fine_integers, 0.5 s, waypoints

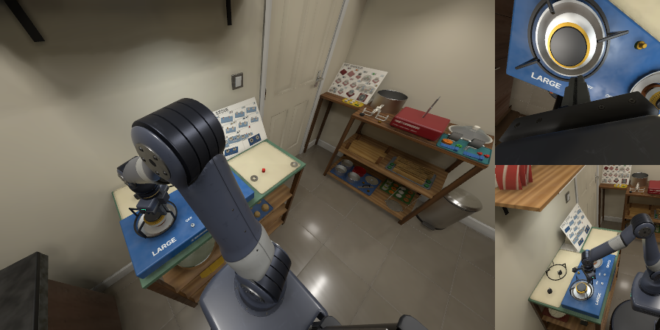R 456 137 157, 0 -1 -100, 71 -70 0, 4. Base. Camera 3 102 729, 54 -46 -71, -64 -76 0
45569,13720,15714,28969,12068,-85,350,0,0,0

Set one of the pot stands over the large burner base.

45683,13748,15075,28988,12074,-47,0,-3,-20,-1
